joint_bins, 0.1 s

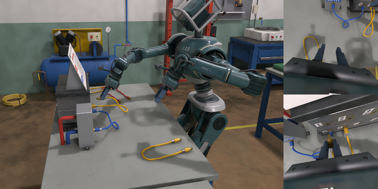R joints 82 -2 -82 67 50 -83 70, 593 73 991, 52 0 -85, -1 -100 -1, 16. L joints 104 99 -88 138 87 -74 26, 361 337 1068, 49 -13 -86, -25 -97 1, 36. Torso joints 411. Base. Camera 688 1404 1517, -21 -91 -36, -97 23 1

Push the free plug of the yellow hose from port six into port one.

128 127 128 124 128 130 125 20 128 128 128 128 128 128 128 84 128 128 128 128
